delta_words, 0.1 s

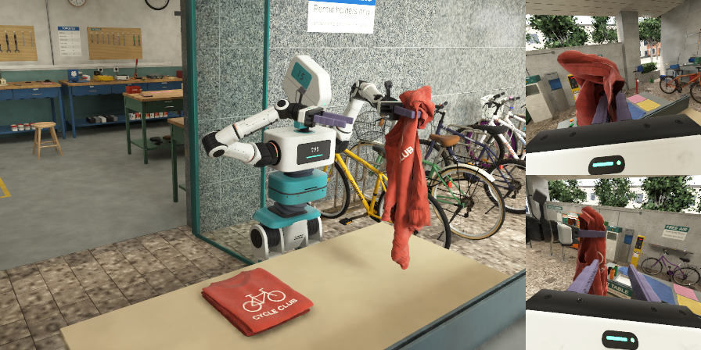R 310 311 1647, 87 9 -49, -49 0 -87, 70. L 536 267 1593, 20 -1 -98, -98 0 -20, 11. Base. Camera 1741, 1 30 95, 100 -2 0

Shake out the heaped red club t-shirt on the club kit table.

R right 4 down 35 ccw 2 L right 23 down 3 near 1 ccw 9 close 5 B500500500
